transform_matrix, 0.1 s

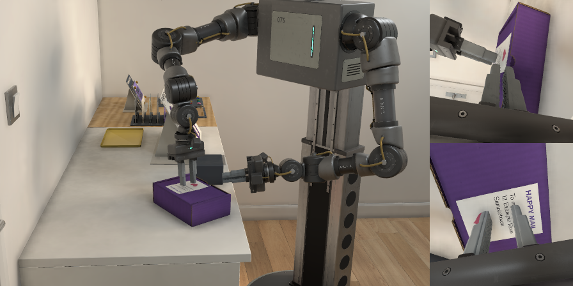R 533 -55 94, 4 14 -99, 100 -3 3, 29. L 417 -6 90, 78 -61 -13, -14 3 -99, 6. Base. Camera 1522 1222 745, -62 -72 -31, -76 65 1
right matrix: 0.024 0.999 0.038 0.533 0.990 -0.029 0.140 -0.055 0.141 0.034 -0.989 0.094; gripper: 0.029
left matrix: -0.609 -0.137 0.781 0.417 -0.790 0.028 -0.612 -0.006 0.062 -0.990 -0.126 0.090; gripper: 0.006
base: 0.000 0.000 0.000

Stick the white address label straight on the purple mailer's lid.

right matrix: 0.023 0.999 0.036 0.513 0.990 -0.028 0.141 -0.056 0.142 0.032 -0.989 0.089
left matrix: -0.610 -0.133 0.781 0.417 -0.790 0.028 -0.612 -0.007 0.059 -0.991 -0.122 0.091; gripper: 0.008
